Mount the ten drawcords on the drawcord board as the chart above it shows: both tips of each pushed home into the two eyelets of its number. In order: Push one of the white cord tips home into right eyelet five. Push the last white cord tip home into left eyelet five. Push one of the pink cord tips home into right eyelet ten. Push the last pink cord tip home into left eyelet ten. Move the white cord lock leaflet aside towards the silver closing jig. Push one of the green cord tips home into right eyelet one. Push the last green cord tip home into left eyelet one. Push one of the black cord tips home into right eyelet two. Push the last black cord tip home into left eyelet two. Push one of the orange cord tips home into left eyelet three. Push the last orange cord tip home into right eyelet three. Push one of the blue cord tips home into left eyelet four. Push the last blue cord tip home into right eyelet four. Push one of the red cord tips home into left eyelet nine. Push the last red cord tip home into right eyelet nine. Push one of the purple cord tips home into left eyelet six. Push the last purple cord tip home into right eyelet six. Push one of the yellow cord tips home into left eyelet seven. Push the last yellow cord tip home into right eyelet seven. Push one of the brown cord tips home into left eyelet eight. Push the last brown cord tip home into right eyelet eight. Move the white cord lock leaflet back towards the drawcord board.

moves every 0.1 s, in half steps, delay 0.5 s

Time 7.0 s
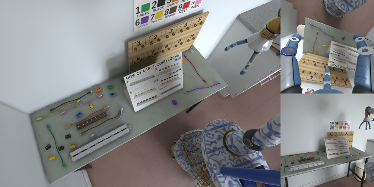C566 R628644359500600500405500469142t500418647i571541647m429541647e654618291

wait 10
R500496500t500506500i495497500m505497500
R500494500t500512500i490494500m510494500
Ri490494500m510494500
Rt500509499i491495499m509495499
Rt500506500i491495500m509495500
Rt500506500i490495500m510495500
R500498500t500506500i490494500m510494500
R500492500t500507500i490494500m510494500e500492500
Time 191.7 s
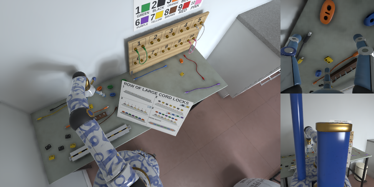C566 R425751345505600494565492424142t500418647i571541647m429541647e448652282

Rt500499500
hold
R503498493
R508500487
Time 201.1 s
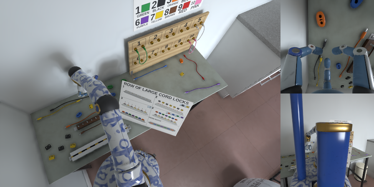C566 R420741350500600500528499404028t500478632i519511632m481511632e472649295

R500516498
R498532498
R495552497500500502500
R495560497
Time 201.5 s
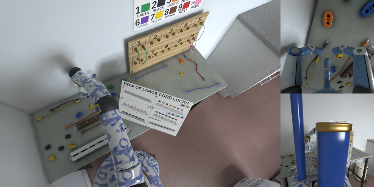C566 R419742350501600500539500408028t500478632i519511632m481511632e472650295

R498554498
R498538500500498500500
R500524500
R502514500
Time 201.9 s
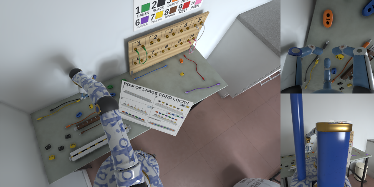C566 R419747350500600500539500408028t500478632i519511632m481511632e471654296

R500506500
hold
hold
Rt500503500i498499500m502499500
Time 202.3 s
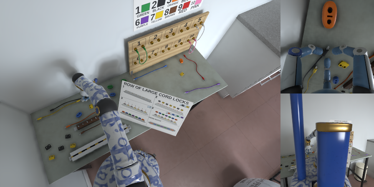C566 R419757350500600500539500408028t500478632i519511632m481511632e469660296

Rt500505500i496498500m504498500
hold
Rt500504501i496498501m504498501
Rt500503501i496498501m503498501
Rt500503500i496498500m504498500
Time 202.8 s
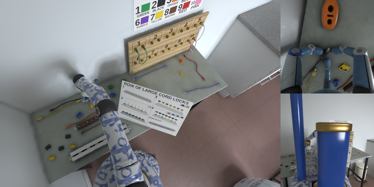C566 R419758350500600500539500408027t500479632i519511632m481511632e469661296

Rt500501500i496497500m504497500
Rt500499500i495497500m500499500
Rm499500500
Rt500502498i498499498m502499498
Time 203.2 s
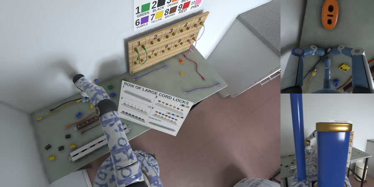C566 R419758350500600500539500408017t500484633i515509633m486509633e469661296

R500502500t500505497i497498497m505497497
Rt500506497i497497496m507496496
hold
hold
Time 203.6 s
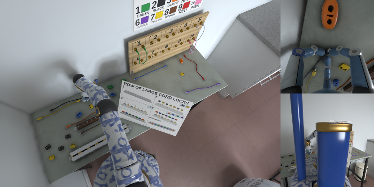C566 R419758350500600500539500408013t500484633i511507633m487508633e469660296

Rm503496498
Rm502496498
R500498500i497496498
R500488500
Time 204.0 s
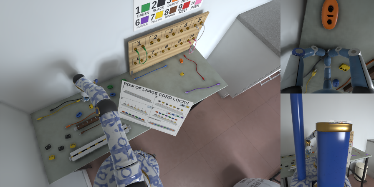C566 R419758350500600500539500408010t500486632i510507631m490507631e469661296

R500476500
R502470500
R502472500
R500482500
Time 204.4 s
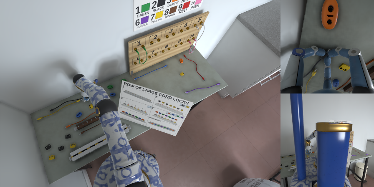C566 R419758350500600500539500408009t500485632i509506631m491507631e469661296

hold
hold
hold
R505492495t500505497i498496498m501496499
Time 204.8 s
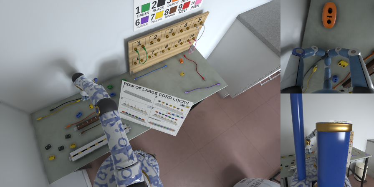C566 R419753350500600500539500408009t500485632i509506632m490506631e470656296

R512486488
R527484478500498500500
R540488470500496500500
R550500468e550458507
R554516470498496500500e547470505
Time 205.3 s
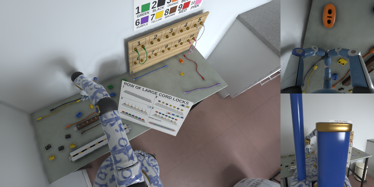C566 R419752350500600500539500408009t500485632i509506632m490506631e471655296

R550528481e533490507
R542530494i499495498m502496498e524506509
R531528504500500498500
R524524509
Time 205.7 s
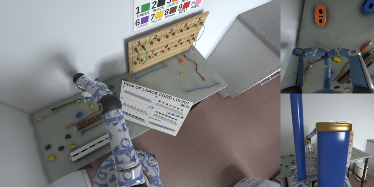C566 R425749345500600501541501409009t500485632i509506632m490506632e479645296

R513516506
R507508503
hold
R502500500
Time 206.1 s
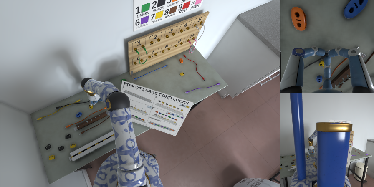C566 R435755341500600500542500409009t500485632i509506632m490506632e484644298

hold
hold
Rt500504497i500497499m501497499
Rt500501499i500499500m500499500
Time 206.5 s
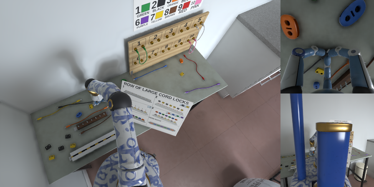C566 R437758343500600500542500409009t500485632i510506632m490506632e485646298

Rt500499500i501500500m499500500
Rt500499500i501501500m499501500
Rt500498500i502501500m498501500
Rt500498500i503501500m497501500
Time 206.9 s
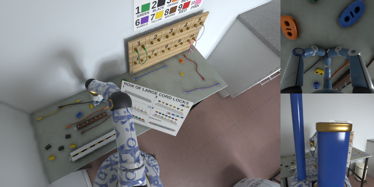C566 R437758343500600500542500409009t500485632i510506632m490506632e485646298

Rt500495500i506503500m493503500
Rt500494500i506503500
Rm495502501
Rt500496500i503502501
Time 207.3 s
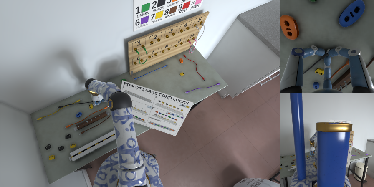C566 R437758342500600500542500409012t500484633i510507632m490507632e485646298

hold
Rt500501500
Rt500503500
R500498500
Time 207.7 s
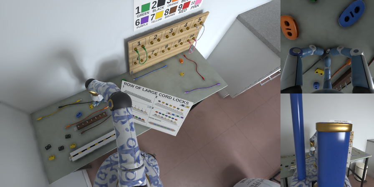C566 R437758343500600500542500409023t500478632i516509632m484510632e485646298

R500494500m499501501
R500482500
R500470500500506500500
R496464499503522495500
